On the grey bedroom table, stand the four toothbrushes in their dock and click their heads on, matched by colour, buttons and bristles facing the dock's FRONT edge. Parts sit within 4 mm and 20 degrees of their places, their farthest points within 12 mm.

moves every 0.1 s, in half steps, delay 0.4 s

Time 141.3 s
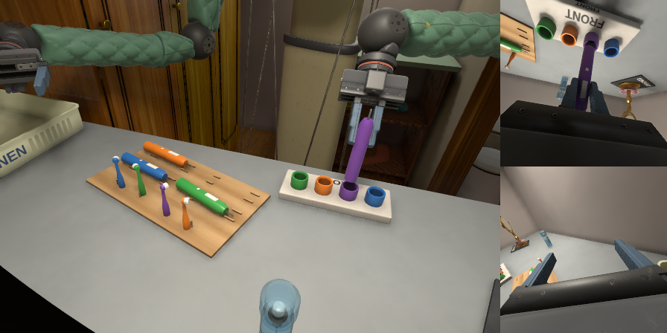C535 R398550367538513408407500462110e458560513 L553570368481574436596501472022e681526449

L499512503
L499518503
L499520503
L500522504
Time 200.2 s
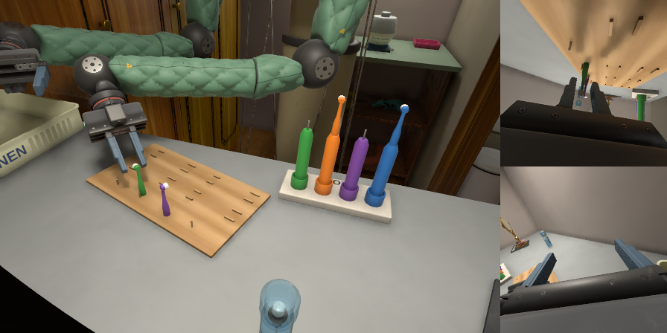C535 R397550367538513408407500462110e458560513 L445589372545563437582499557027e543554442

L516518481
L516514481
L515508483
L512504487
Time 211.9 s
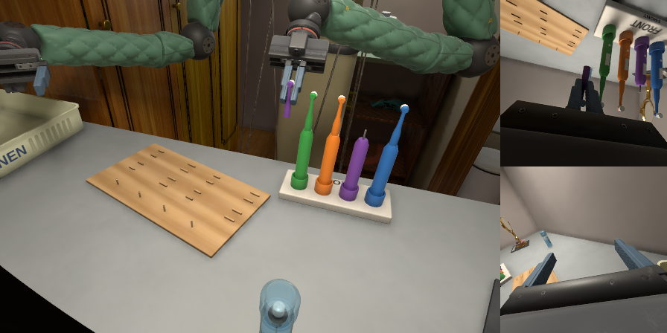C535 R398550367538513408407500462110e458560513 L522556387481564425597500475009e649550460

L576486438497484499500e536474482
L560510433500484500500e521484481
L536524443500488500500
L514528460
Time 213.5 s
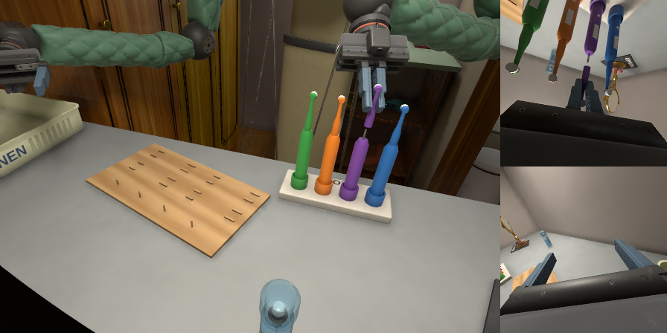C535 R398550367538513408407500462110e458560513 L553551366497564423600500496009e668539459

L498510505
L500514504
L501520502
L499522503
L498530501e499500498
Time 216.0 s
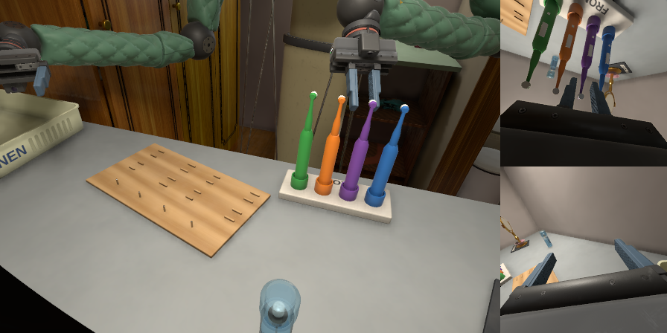C535 R398550367538513408407500462110e458559513 L553554378497564423600500497026e670538468

hold
hold
hold
hold
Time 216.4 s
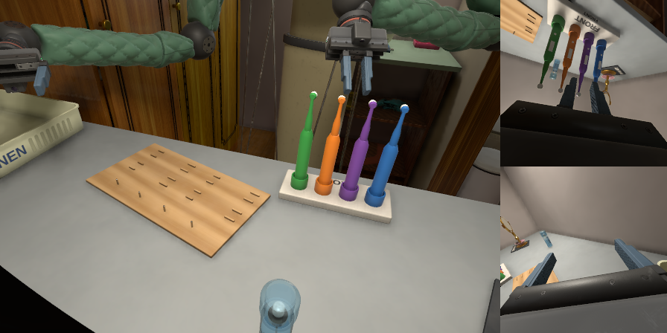C535 R398550367538513408407500462110e458559512 L554553392497564423600500497026e671536478

hold
L501496504
L501496504
hold
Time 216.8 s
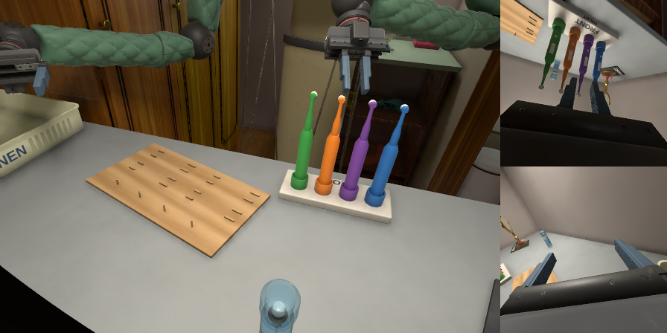C535 R398550367538513408407500462110e458559512 L553553393497564423600500497026e671536479

hold
hold
hold
hold
hold
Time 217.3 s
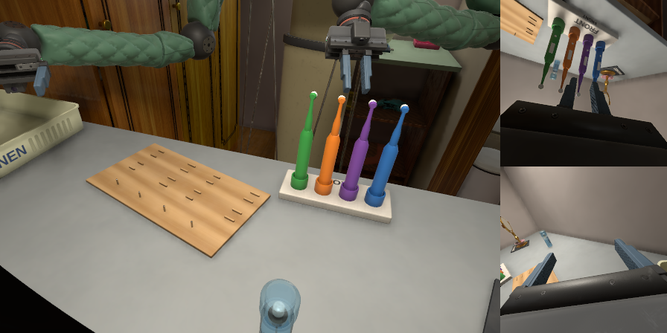C535 R398550367538513408407500462110e458559512 L554553393497564423600500497026e672536479

hold
hold
hold
hold
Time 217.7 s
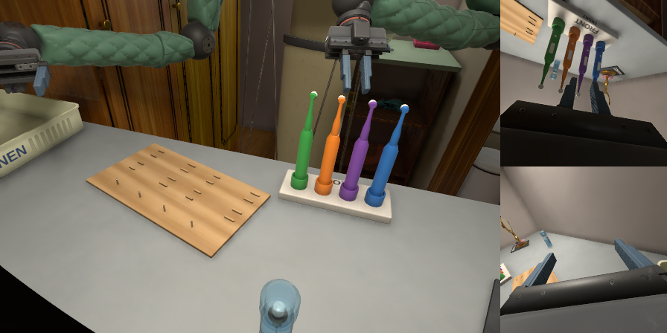C535 R398550367538513408407500462110e458559512 L554553393497564423600500497026e672536479

hold
hold
hold
hold
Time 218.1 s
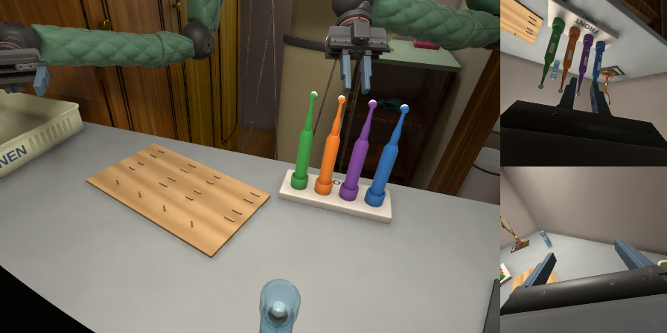C535 R398550367538513408407500462110e458559512 L554553393497564423600500497026e672536479

done
